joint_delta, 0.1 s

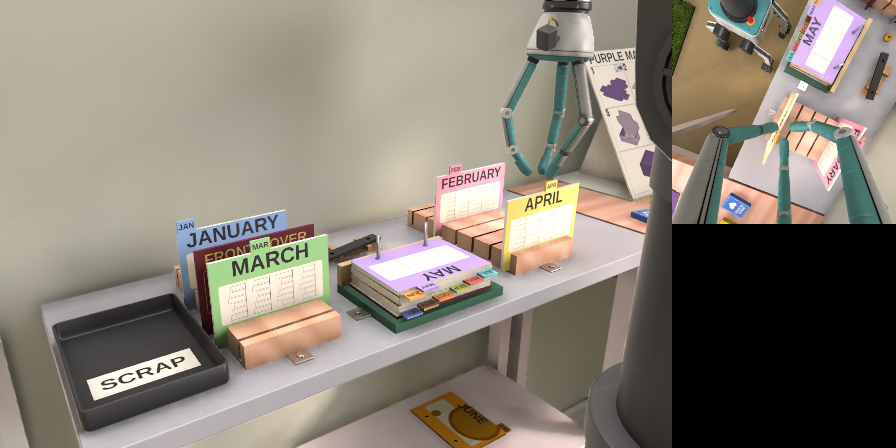R joints 16 64 -32 114 65 -85 39, 441 -386 925, -1 9 -100, 100 -5 -1, 21, tips 0 -17 199, 15 8 199, -14 9 199. Torso joints 532. Base. Camera -93 255 1144, 81 -47 -35, -51 -86 -2

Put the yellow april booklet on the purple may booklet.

R515490468506444477485501i500500500m500500500
